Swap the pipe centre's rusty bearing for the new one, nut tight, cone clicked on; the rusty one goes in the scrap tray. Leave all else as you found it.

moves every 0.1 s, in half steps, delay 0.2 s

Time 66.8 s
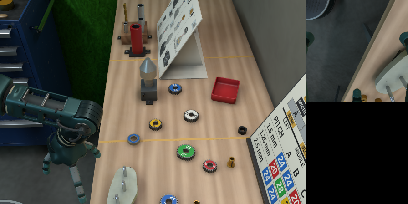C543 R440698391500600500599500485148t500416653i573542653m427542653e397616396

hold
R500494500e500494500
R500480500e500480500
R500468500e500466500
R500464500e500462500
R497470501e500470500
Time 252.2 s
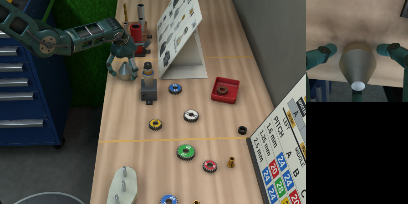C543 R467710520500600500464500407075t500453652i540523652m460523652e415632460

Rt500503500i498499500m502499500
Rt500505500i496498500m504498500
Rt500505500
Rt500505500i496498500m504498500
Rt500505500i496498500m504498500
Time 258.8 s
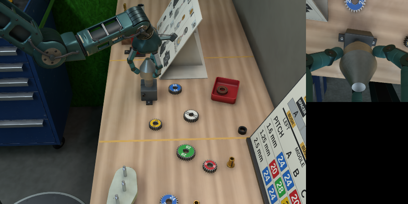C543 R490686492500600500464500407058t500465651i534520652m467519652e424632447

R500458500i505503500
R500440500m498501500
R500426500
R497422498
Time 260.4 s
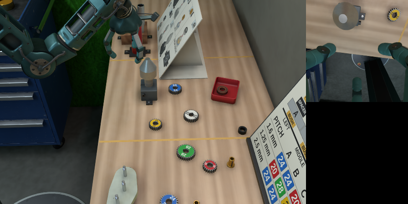C543 R475662483500600500464500407079t500452652i542524652m459524652e416637443

hold
hold
hold
hold
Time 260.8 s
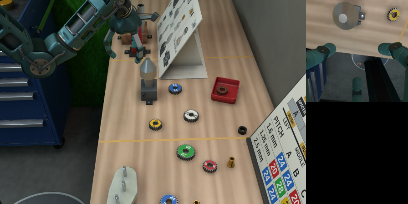C543 R475661483500600500464500407079t500452652i542524652m459524652e417637443

hold
hold
hold
hold
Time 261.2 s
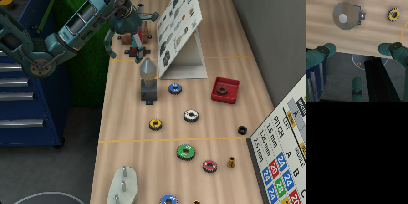C543 R475661483500600500464500407079t500452652i542524652m459524652e417637443

hold
hold
hold
hold
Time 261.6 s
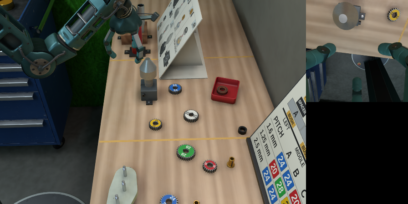C543 R475661483500600500464500407079t500452652i542524652m459524652e417637443

done
